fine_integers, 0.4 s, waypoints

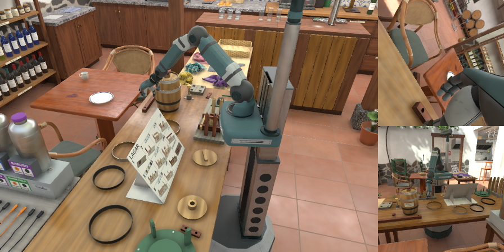R 590 -371 189, -7 -34 -94, 99 -16 -1, 52, tips 15 14 125, 21 80 126, 4 81 126. Base. Camera 272 1199 1049, 3 -82 -57, -100 -4 0
58970,-37113,18851,22004,18741,-4094,5170,1549,1375,12495,2088,8036,12567,394,8055,12561,0,0,0

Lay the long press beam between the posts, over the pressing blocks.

65229,-43394,6843,21936,18512,-4133,4735,1549,1552,12445,2089,7747,12522,390,7881,12556,-1,0,0
